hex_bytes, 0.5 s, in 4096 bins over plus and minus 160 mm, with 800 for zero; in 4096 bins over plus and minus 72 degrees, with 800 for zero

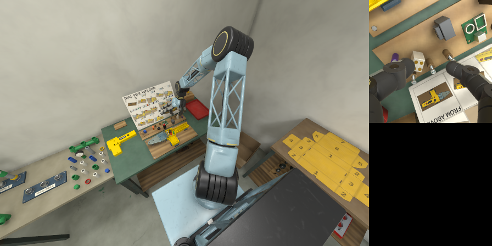R -72 796 764, -21 98 0, -98 -21 -7, 43, tips 0 -34 176, 30 124 157, 0 32 178, -30 125 157. Base. Camera 875, 0 77 63, 100 0 0

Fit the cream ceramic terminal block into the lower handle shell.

74A76381F8F18704ACB68800800800800800800800800800800800800800800800
